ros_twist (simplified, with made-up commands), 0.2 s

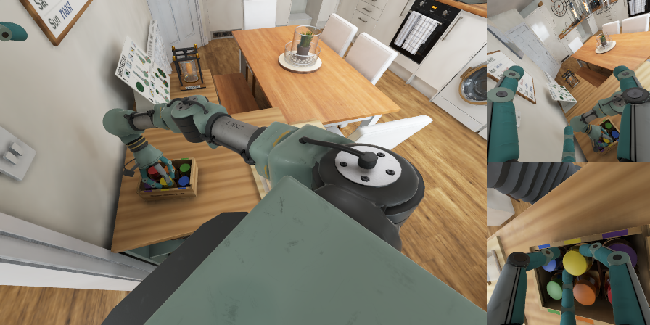R 520 -113 87, -49 0 -87, 87 5 -49, 39, tips 0 -24 145, 26 13 146, -26 13 146. L 430 -93 659, 58 -77 -25, -81 -59 -6, 142, tips 0 82 147, 71 -41 147, -71 -41 147. Base. Head -47 54. Camera 77 -53 682, 40 -43 -81, -73 -68 0

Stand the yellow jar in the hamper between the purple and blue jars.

right_twist: {linear: {x: 0.003, y: 0.000, z: -0.035}, angular: {x: 0.00, y: 0.00, z: 0.00}}
right_gripper: {position: 0.024}
right_thumb: {thumb_x: 0.000, thumb_y: 0.000, thumb_z: 0.000}
right_index: {index_x: 0.000, index_y: 0.000, index_z: 0.000}
right_middle: {middle_x: 0.000, middle_y: 0.000, middle_z: 0.000}
left_twist: {linear: {x: 0.000, y: 0.000, z: 0.000}, angular: {x: 0.00, y: 0.00, z: 0.00}}
left_gripper: {position: 0.142}
left_thumb: {thumb_x: 0.000, thumb_y: 0.000, thumb_z: 0.000}
left_index: {index_x: 0.000, index_y: 0.000, index_z: 0.000}
left_middle: {middle_x: 0.000, middle_y: 0.000, middle_z: 0.000}
cmd_vel: {linear: {x: 0.000, y: 0.000}, angular: {z: 0.00}}
head: {pan: 0.00, tilt: 0.00}
